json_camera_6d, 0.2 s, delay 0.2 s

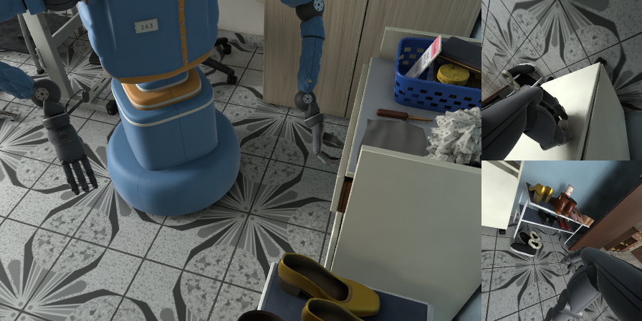R -417 27 1168, 2 68 74, 45 65 -61, 96, tips 17 -13 122, 29 106 123, 6 107 125, -18 107 121. L 338 -19 1455, 88 46 -8, 44 -88 -19, 17, tips 17 -30 124, 25 -63 125, 6 -63 125, -14 -63 121. Camera 1477, -3 -68 -73
{"right": {"position": [-0.417, 0.027, 1.168], "rotation": [0.893, -0.346, 0.289, 0.450, 0.650, -0.612], "gripper": 0.096, "thumb": [0.017, -0.013, 0.122], "index": [0.029, 0.106, 0.123], "middle": [0.006, 0.107, 0.125], "ring": [-0.018, 0.107, 0.121]}, "left": {"position": [0.338, -0.019, 1.455], "rotation": [0.159, -0.128, 0.979, 0.443, -0.877, -0.187], "gripper": 0.017, "thumb": [0.017, -0.030, 0.124], "index": [0.025, -0.063, 0.125], "middle": [0.006, -0.063, 0.125], "ring": [-0.014, -0.063, 0.121]}}

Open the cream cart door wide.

{"right": {"position": [-0.418, 0.027, 1.169], "rotation": [0.893, -0.346, 0.289, 0.450, 0.649, -0.613], "gripper": 0.096, "thumb": [0.017, -0.013, 0.122], "index": [0.029, 0.106, 0.124], "middle": [0.006, 0.107, 0.125], "ring": [-0.018, 0.107, 0.121]}, "left": {"position": [0.338, -0.019, 1.455], "rotation": [0.159, -0.129, 0.979, 0.444, -0.876, -0.188], "gripper": 0.000, "thumb": [0.018, -0.041, 0.120], "index": [0.024, -0.055, 0.122], "middle": [0.006, -0.059, 0.123], "ring": [-0.013, -0.056, 0.121]}}
